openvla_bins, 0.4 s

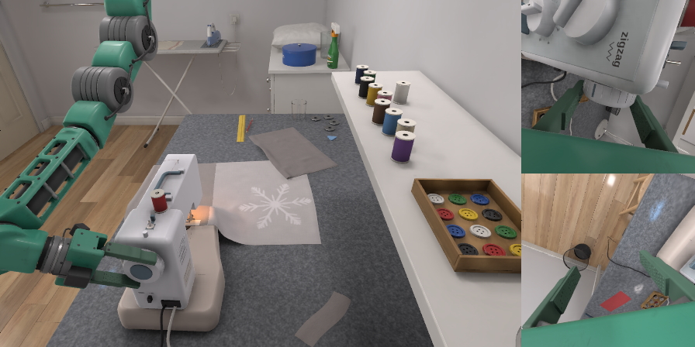R -553 189 678, 3 83 55, 81 -34 47, 104. L -226 189 642, 83 32 47, 54 -69 -49, 74. Base. Camera 738, -3 -83 -55

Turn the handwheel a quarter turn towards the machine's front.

128 128 128 128 128 128 255 129 128 128 128 128 128 239 128 128 128
